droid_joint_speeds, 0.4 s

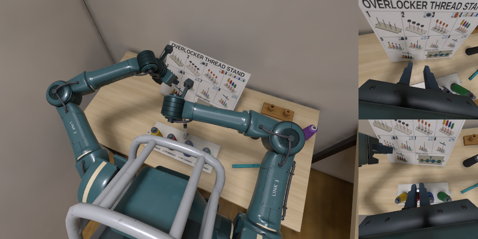R joints 111 -2 -83 97 -97 94 89, 397 111 300, 46 7 -88, 17 -98 1, 8. L joints 113 55 -100 105 -87 71 26, 528 220 271, 43 -19 -88, -41 -91 0, 29. Torso joints 374. Base. Camera 70 -53 963, 38 22 -90, 41 -91 -5

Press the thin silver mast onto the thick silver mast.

[-0.05, 0.01, -0.02, 0.01, -0.02, -0.05, 0.02, 1.00, 0.00, 0.00, 0.00, 0.00, 0.00, 0.00, 0.00, 0.74, 0.000, 0.000, 0.000, 0.000]
